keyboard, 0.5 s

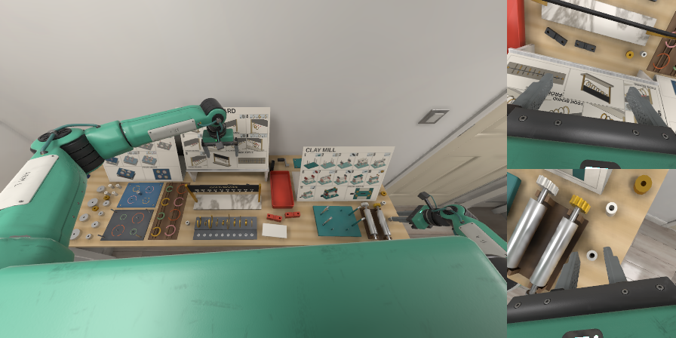R 683 784 280, -24 91 35, 82 0 57, 36. L -134 554 471, 0 100 0, -100 0 -6, 110. Base. Camera 837, 0 82 58, 100 0 0

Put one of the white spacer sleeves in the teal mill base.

R> f29 s1
